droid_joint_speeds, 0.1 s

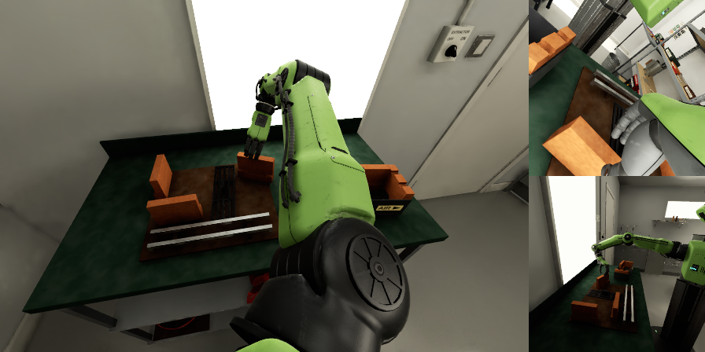R joints -63 119 41 95 15, 403 -563 131, 24 8 -97, -31 95 0, 38, tips 15 20 125, 21 73 125, 4 74 125, -12 74 121. Torso joints 669. Base. Head -60 45. Camera 91 -72 587, 35 -62 -70, -87 -49 0

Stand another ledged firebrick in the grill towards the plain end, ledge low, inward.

[0.00, 0.00, -0.02, 0.01, 0.00, 0.61, 0.000, 0.000, 0.000, 0.000, 0.000, 0.000, 0.000, 0.000, 0.000, 0.000, 0.000, 0.000, -0.098, 0.000, 0.000, 0.00, 0.00, 0.00]
